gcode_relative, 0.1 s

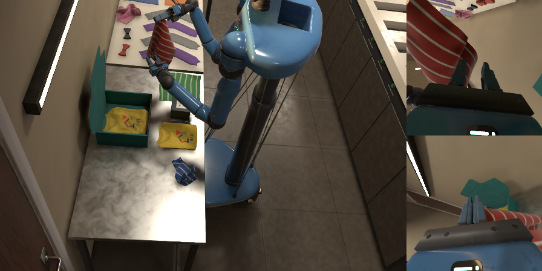R 529 -159 451, 64 76 -9, 43 -45 -78, 6. L 525 -80 246, 65 -75 -10, 76 65 0, 35. Base. Camera 53 1448 1653, 4 -62 -79, -96 -23 13

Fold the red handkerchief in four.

T1 G91 G1 X0.0 Y0.0 Z0.0 A0.0 B0.0 C0.0 S3.4
T2 G91 G1 X4.1 Y-5.4 Z0.0
